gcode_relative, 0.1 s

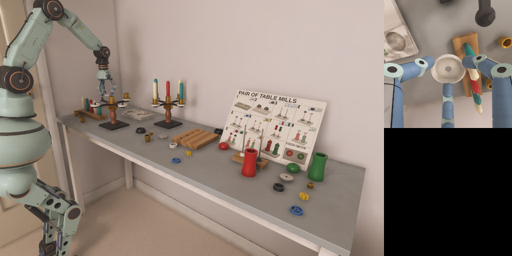R 465 68 172, 2 0 -100, -72 70 -1, 48, tips 0 -31 146, 28 16 146, -28 16 146. Base. Camera -344 -1303 475, 73 59 -33, 63 -77 3

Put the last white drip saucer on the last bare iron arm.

G91 G1 X-15.6 Y-8.2 Z5.4 A0.1 B0.1 C-0.1 S33.7
